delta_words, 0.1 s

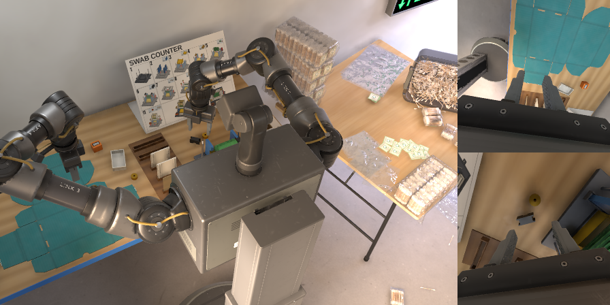R -32 1474 1337, 1 100 0, 96 -1 -28, 62. L -394 1245 940, 0 100 0, -46 0 89, 32. Base. Camera 1557, 4 77 64, 100 -5 0

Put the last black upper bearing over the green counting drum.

R left 15 down 24 away 6 ccw 3 L right 0 tipaway 0 B500500500
